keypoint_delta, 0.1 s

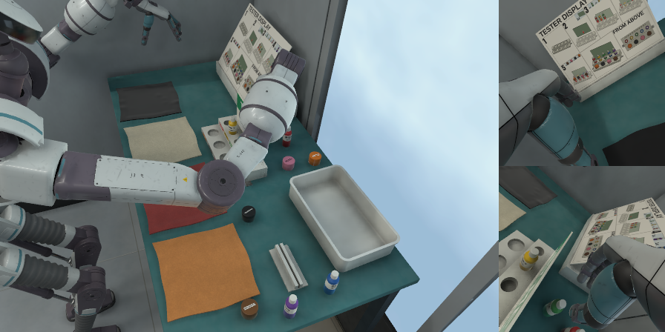R 98 788 1098, 11 99 4, -36 1 93, 40, tips 21 28 153, 30 88 154, 5 88 154. L -337 729 1467, 0 100 0, -93 0 -37, 119, tips 21 13 152, 30 -130 154, 6 -130 154. Base. Camera 968, 3 70 71, 100 -4 0

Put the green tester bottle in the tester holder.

R499530499503500496500500504t500500500i500500500m500500500 L500500500 B500500500
